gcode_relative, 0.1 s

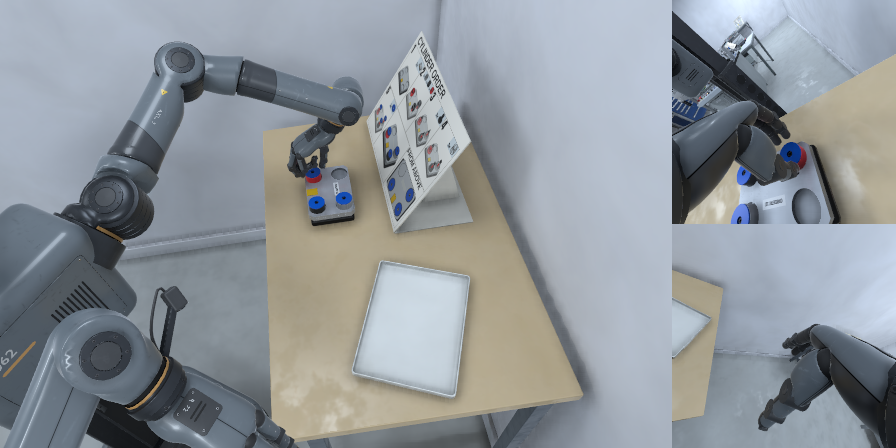R 505 -3 309, 0 0 -100, 100 0 0, 96, tips 17 -13 122, 29 106 123, 6 107 125, -18 107 121. L 214 640 71, 0 0 -100, 71 71 0, 40, tips 17 -18 124, 26 -75 125, 6 -75 125, -13 -40 67. Base. Camera 725 -72 915, -34 53 -78, 89 45 -9

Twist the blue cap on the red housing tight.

T2 G91 G1 X0.0 Y0.0 Z4.9 A0.0 B0.0 C0.0 S40.3
